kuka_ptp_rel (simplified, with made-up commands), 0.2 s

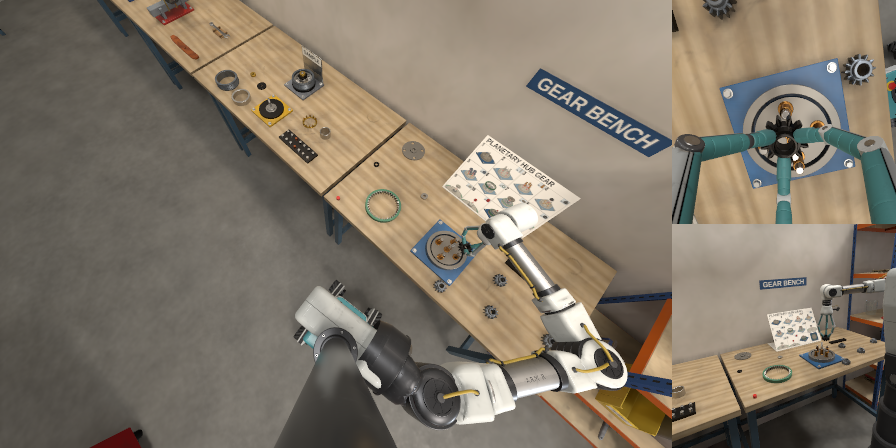R joints 83 50 -90 109 83 -86 -68, 560 -225 160, 0 0 -100, -61 79 0, 22, tips 0 -16 198, 15 9 199, -16 9 199. Torso joints 475. Base. Camera 23 24 1124, 29 22 -93, 60 -80 -1

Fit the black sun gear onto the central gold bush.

PTP_REL {A1 -0.13, A2 -1.60, A3 -0.65, A4 -0.18, A5 -0.40, A6 0.56, A7 1.48}
GRIP(7.0)
SET_torso({t1 -1.0})
